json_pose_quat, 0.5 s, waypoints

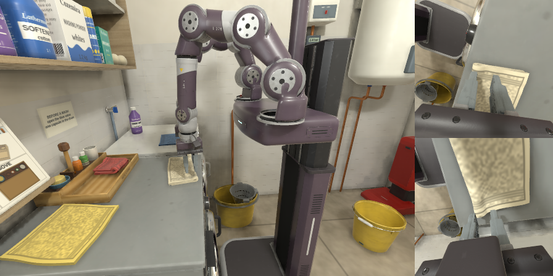R 371 -147 58, 1 0 -100, 100 6 1, 24. L 342 54 56, 0 0 -100, 98 17 0, 25. Base. Camera 289 707 416, -2 -94 -34, -100 4 -4
{"right": {"position": [0.371, -0.147, 0.058], "rotation": [0.003, 0.684, 0.729, 0.002], "gripper": 0.024}, "left": {"position": [0.342, 0.054, 0.056], "rotation": [0.001, 0.643, 0.766, 0.000], "gripper": 0.025}, "base": [0.000, 0.000, 0.000]}

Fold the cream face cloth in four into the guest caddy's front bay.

{"right": {"position": [0.410, -0.231, 0.130], "rotation": [0.000, 0.666, 0.746, 0.000], "gripper": 0.048}, "left": {"position": [0.352, 0.018, 0.084], "rotation": [-0.003, 0.408, 0.913, 0.002], "gripper": 0.048}}
